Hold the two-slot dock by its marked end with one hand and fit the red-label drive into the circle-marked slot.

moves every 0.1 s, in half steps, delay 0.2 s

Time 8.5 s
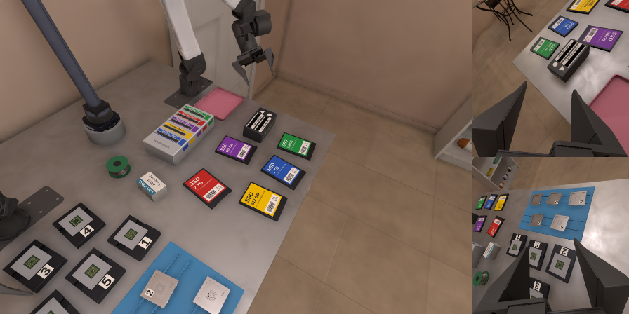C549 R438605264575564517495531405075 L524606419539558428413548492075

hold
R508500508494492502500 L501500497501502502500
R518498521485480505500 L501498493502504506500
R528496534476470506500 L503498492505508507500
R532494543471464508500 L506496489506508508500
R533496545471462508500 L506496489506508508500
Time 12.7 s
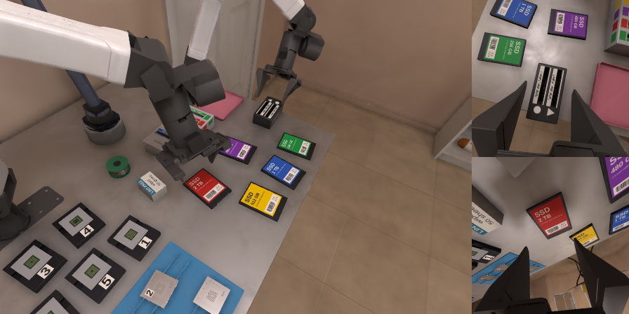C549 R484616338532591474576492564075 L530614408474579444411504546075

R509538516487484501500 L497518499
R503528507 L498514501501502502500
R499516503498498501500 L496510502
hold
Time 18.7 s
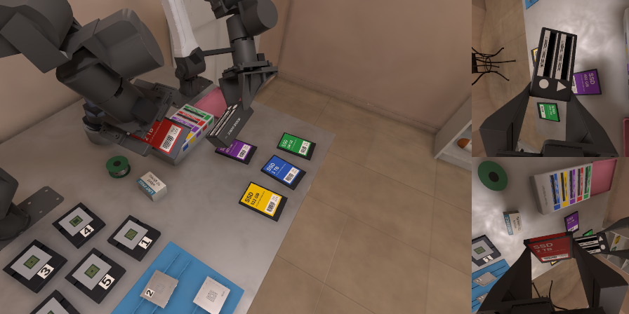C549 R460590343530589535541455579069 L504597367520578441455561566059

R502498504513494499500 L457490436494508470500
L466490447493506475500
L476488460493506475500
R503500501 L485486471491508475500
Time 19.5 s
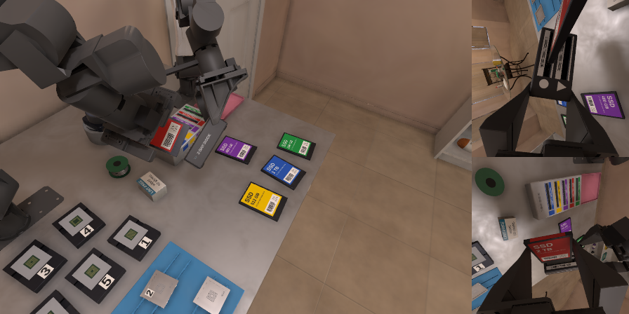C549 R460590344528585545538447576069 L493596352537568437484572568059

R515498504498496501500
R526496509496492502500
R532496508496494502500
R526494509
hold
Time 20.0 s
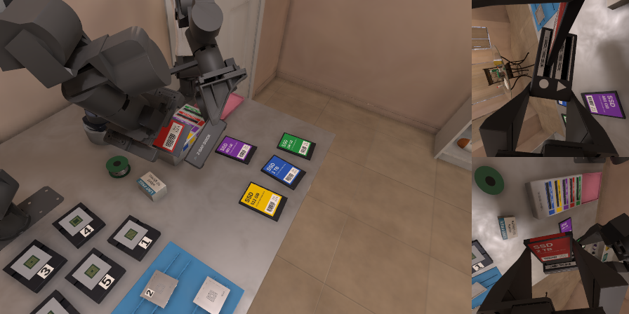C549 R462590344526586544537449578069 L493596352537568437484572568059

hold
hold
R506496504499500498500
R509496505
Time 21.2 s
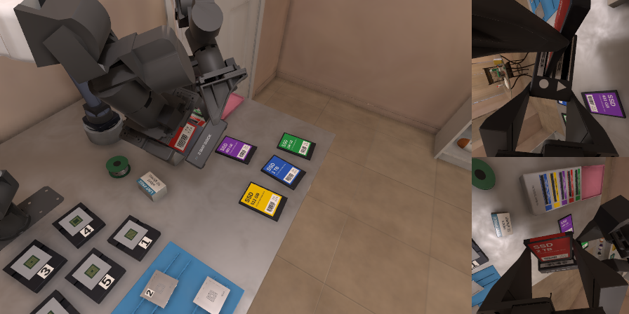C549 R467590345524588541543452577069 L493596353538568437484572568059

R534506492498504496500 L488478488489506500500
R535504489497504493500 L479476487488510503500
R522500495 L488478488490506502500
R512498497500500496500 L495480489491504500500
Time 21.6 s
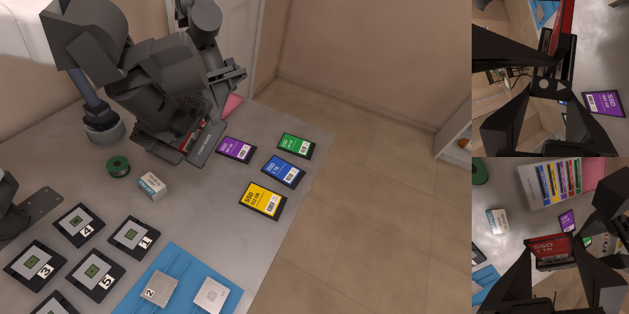C549 R471592345524589540546454576069 L493596353538568437484572568059

R510496498 L496480491491502500500
L495480489
hold
L495482489
R510498498498500496510
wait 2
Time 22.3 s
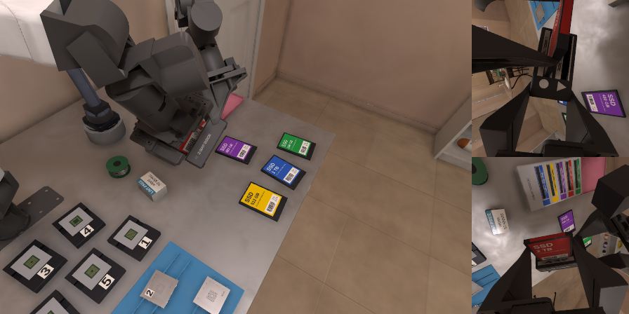C549 R471592345523588540546453576070 L493596353538568437484572568059

hold
R507498495 L497484488
R499490483501500497500 L498492481491500500500
R488482468 L502500475
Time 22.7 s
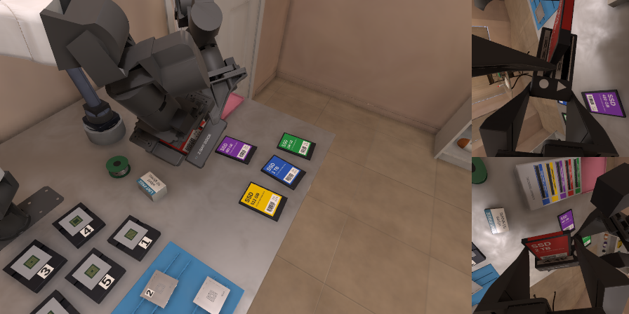C549 R472591344524588540546453575075 L493596353538568437484572568059

R481484460492494492500 L506506469490498498500
R480492463482488484500 L506504469491498500500
R485500470473480479500 L505498472491498504500
R490504467470478480500 L506494473491496510500
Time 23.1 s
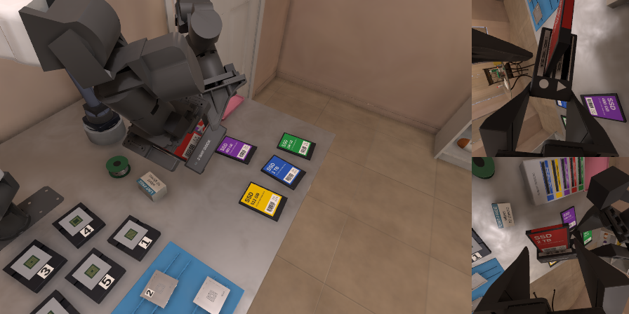C549 R470590340525589539543454578075 L493600351538568437484571568059

R497502469468472488500 L504498474494496520500
R502498469467468495500 L506500473496494530500
R505494467469464498500 L508500473498494536500
R509496470471462498500 L506502473500494539500
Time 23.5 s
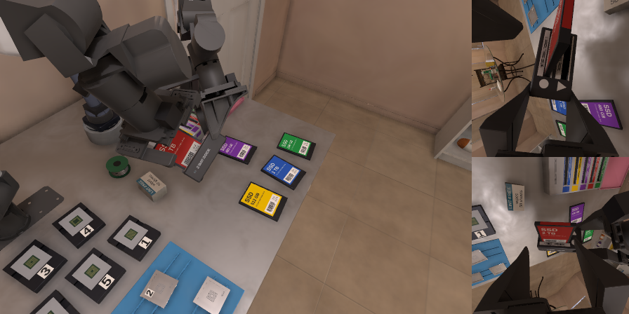C549 R468590334529592527527465590075 L493603349533573440477568570059

R510502472473460499500 L504504474501494541500
R510504474475460498500 L504508474501494541500
R511504476477458497500 L504510474501494541500
R511504476481458495500 L505510476501494541500
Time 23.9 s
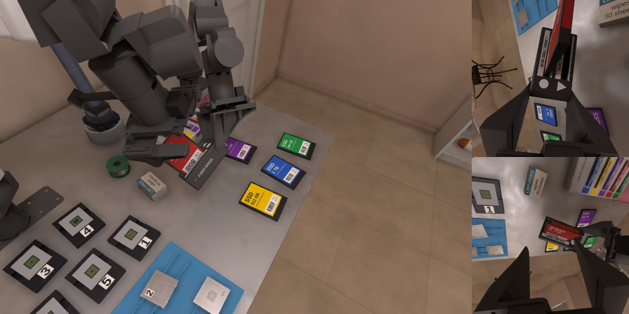C549 R470590329526595517505481598075 L493607347517582445460557572059

R512504477483456496500 L503510477501496541500
R514506481487456495500 L502508480502496540500
R514510483491454495500 L500510480503496542500
R513512484493454494500 L500510480503494542500
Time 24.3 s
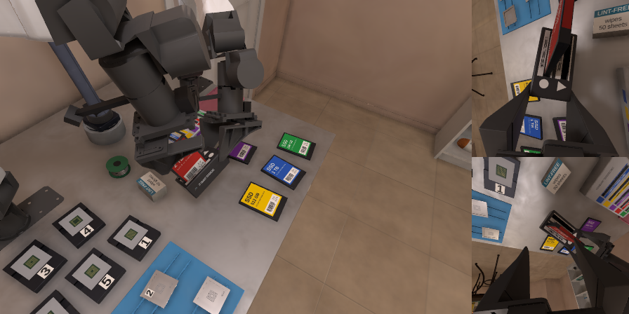C549 R472590325525596512480493598075 L493612346498587450445541573059

R516516487497454493500 L498512481503494542500
R517518488499454494500 L499512483503494542500
R521520493501454493500 L499512483501494543500
R524522496503454492500 L499510483501494543500
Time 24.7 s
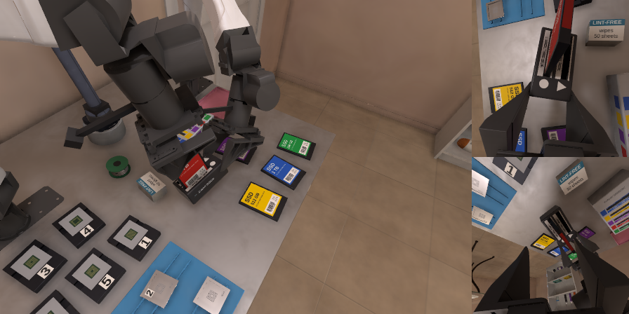C549 R474592322525596516454497589075 L493617344478587455435521573059

R528528503507458491500 L496512482502496540500
R530536509509462490470 L495514483501496537500
R526550515506474493500 L493522483499498527500
R519560518 L493528488498498516500
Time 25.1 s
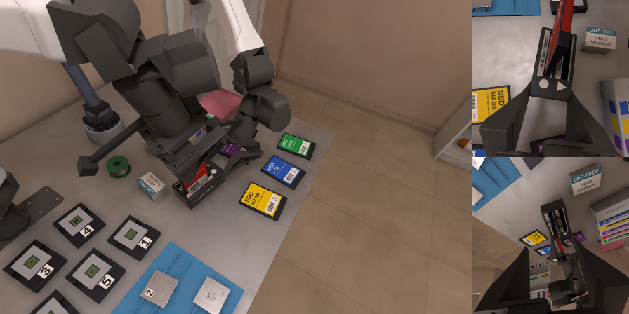C549 R478596322525594524433499574075 L492621343459582459430501572059

R513556516 L497536497502498506500
R511546515 L500538504505498502500
R507528512 L501534508
R503516507 L500534509509498500500
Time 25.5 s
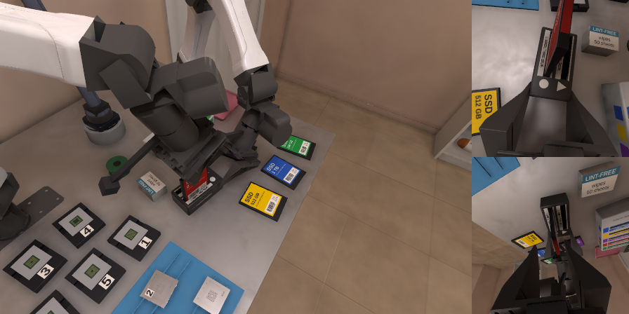C549 R481604325525593528427499568045 L491626342453579460430494571059

hold
hold
R501510508503500503500 L498526510509498500500
R502514514506500504500 L495522509
R501516517508500503500 L493522509
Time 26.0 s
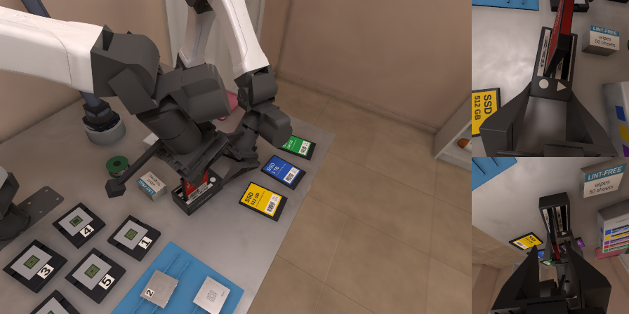C549 R482606325525593528426499568045 L491627342453578459430495571059

R503516516508500503500
hold
hold
R500506504503500501500
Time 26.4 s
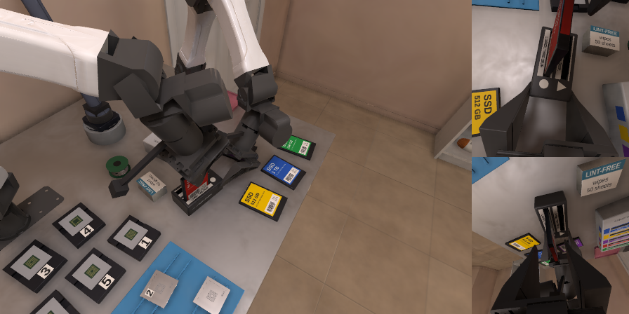C549 R482608328524592531427496568045 L491627342453578459430495571059

R500506504503500501460
R498506505503498501460
R500504504500498500462
R500504504
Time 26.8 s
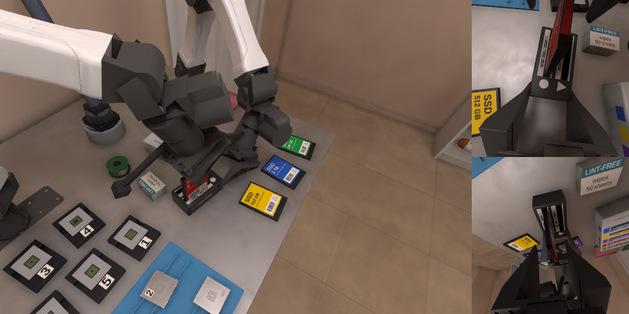C549 R483609328524592533427495568027 L491627342453578459430495571059

hold
R499504503501500502500
R494508502502500504500
R474538500498500516500
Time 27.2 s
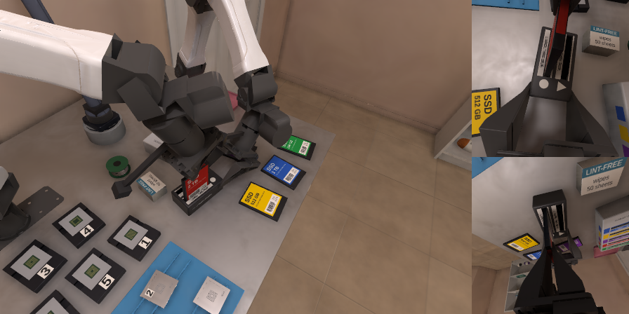C549 R483609328524592533426495568006 L491627342453578459430495571059

R451570497494500531500
R431592491491500543500
R410610489489500555500
R396624486488500562500
R387632486486500567500
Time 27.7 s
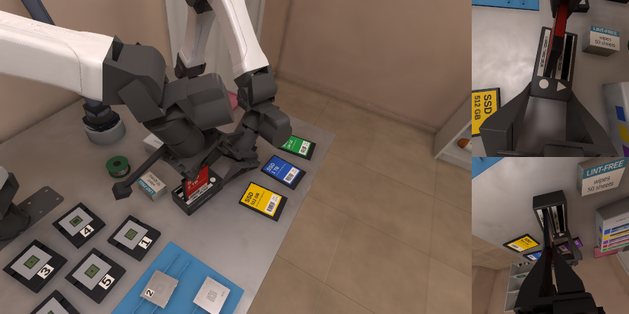C549 R482610328523592532426495567006 L491627342453578459430495571059

R387626486487500569500
R391620484488500567500
R403602488490500557500
R420588491492502547500
R431584493492502543500
R445570494495500533500
R459554496496500526500
R471536499499500518500
R485520500500500509500
R497504503501500502500 L494524511
R507486506502500495500 L496538521517498499500
R516472506503500488500 L497552532525498498500
R518470507 L495554533
R517472508 L494550531
R509486505502500495500 L494536520517500499500
R501502502500500500500 L493520509510500502500
R499504503501500502500 L495518509
L495520509509500500500
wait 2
R499504503501500502539
hold
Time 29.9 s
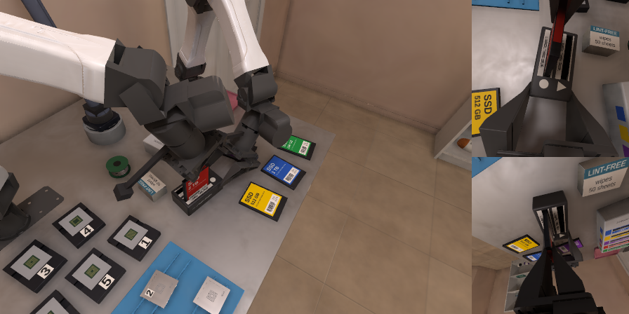C549 R483611328524591533426495567006 L491627342453578459430495571059

hold
hold
R498502501 L497514508
R492488492504500498500 L501492502500500500500
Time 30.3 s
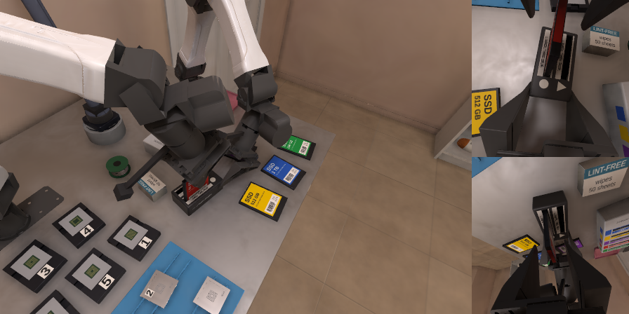C549 R483611328524591533426495567045 L491627342453578459430495571059

R485472485505500496530 L506466499494500501500
R478460475509500490500 L517440519492500501500
R471456469511502484500 L533420545491498500500
R463460466514502483500 L546418571491492500500
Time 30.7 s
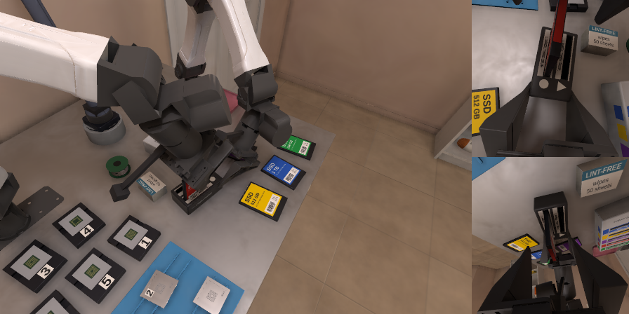C549 R482608327525591534426495567075 L491626343453578459430494571059

R461464465516500482500 L552428589491488500500
R459468461518500481500 L555446601492486501500
R458472459518500481500 L555462607494488502500
R456476458518502481500 L557472606494488502500
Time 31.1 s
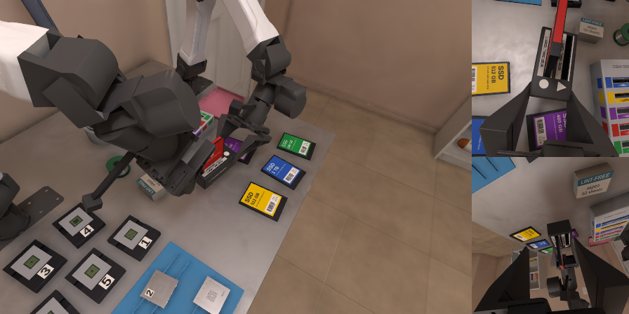C549 R475601320536583542427497568075 L501615359456578455425496566059

R454478459518502481500 L562476606494486502500
R455480461516502482500 L563482605493486503500
R458482464514500483500 L567488608492484501500
R470488476510500489500 L566492606492486501500
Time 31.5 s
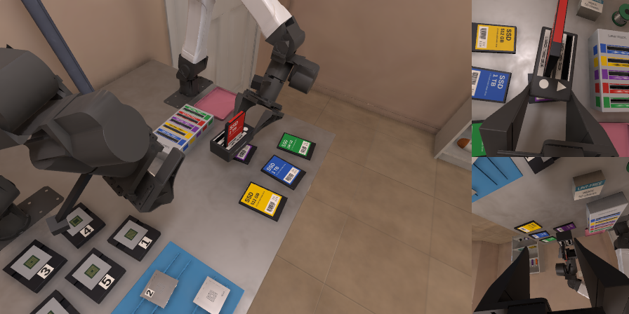C549 R469598313544575549427498568075 L510613375459578453421495561059

R482494488 L566498606494486501500
R491498495504500498500 L566504606494486501500
L566510606494484501500
L560518603494486502500
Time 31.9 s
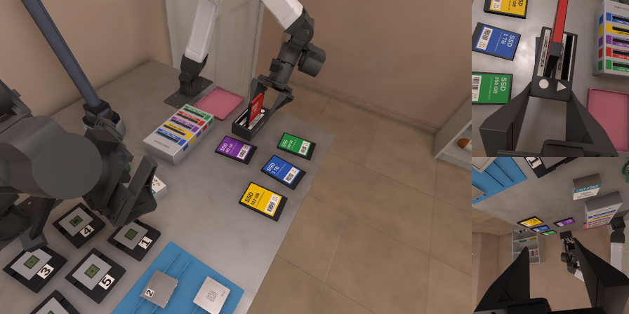C549 R465595309549570552427499569075 L524614396464577448416497554059

L552526593494490502500
L539534575494494502500
L529538557
L517540539496498502500
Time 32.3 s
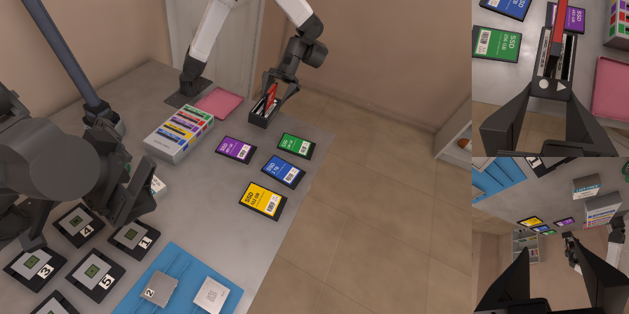C549 R465595309549570553427499569075 L533618411468577445413498549059

L508540523500500500500
L503526512
L502514504
hold
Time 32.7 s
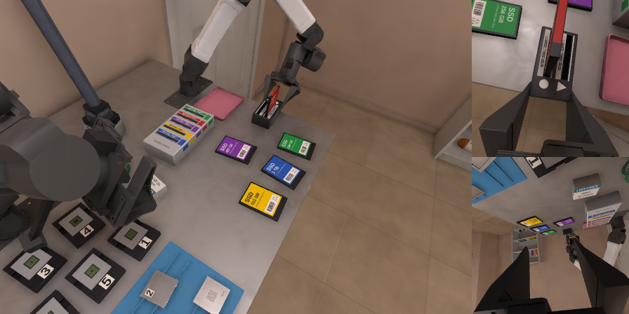C549 R465595309549570553427499569075 L535625418468576444412498548059

hold
L502514504501500502516
hold
hold
hold
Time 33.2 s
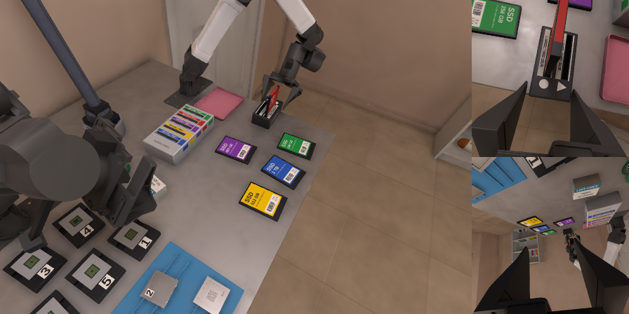C549 R465595309549570553427499569075 L535626418467576444413498549075

L505496507
L508476514502500495500
L512458523
L516444532501500497500
L521438539501500493500
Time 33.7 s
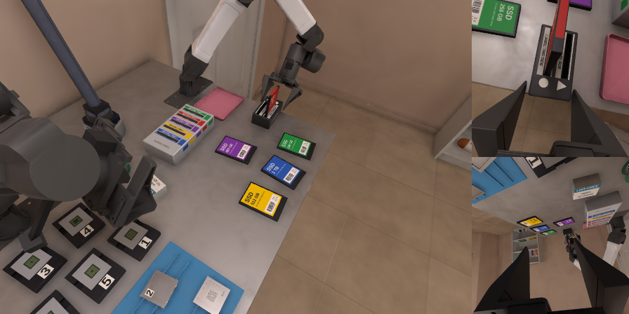C549 R465595309549570553427499569075 L535625419467576444413497548075

L523436542503502481500
L523442542506502473500
L519450540508500473500
L514460533507500477500
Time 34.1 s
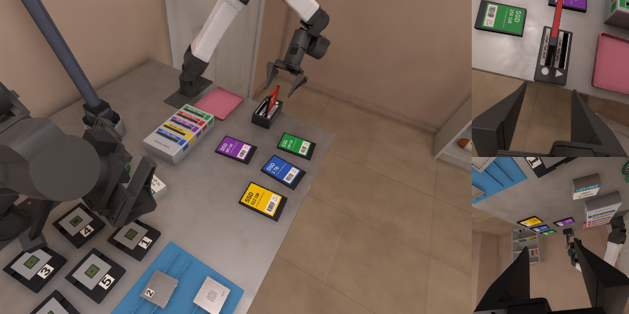C549 R465595309549570553427499569075 L539616424470578445413501548075

L509468526505500482500
L506478519503500488500
hold
hold
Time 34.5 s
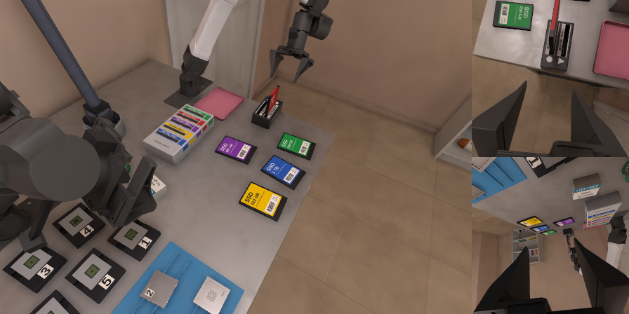C549 R465595309549570553427499569075 L542609430482583448413511549075

hold
hold
hold
hold
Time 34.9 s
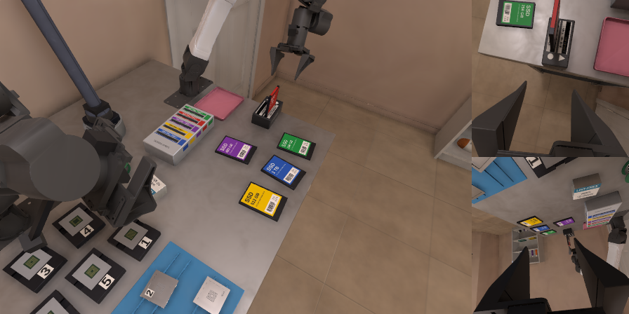C549 R465595309549570553427499569075 L542608431484584448414513549075

hold
hold
hold
hold
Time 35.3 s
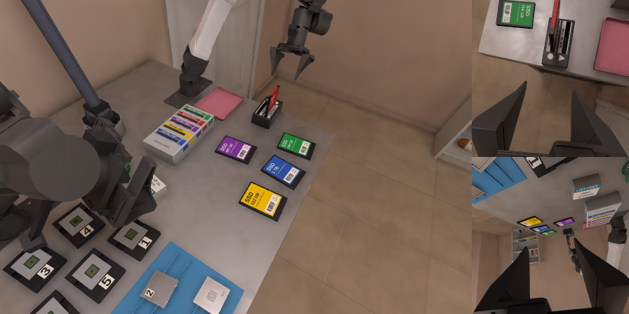C549 R465595309549570553427499569075 L542608431484584448414513549075

hold
hold
hold
hold
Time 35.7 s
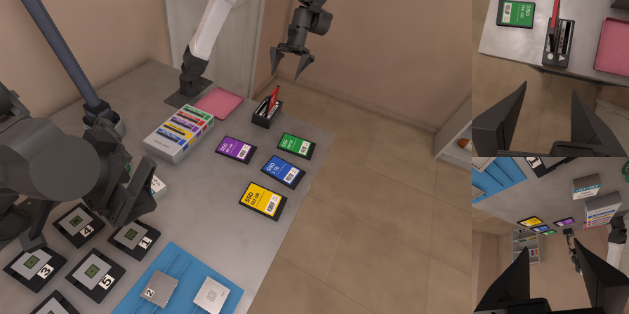C549 R465595309549570553427499569075 L542608431484584448414513549075

done
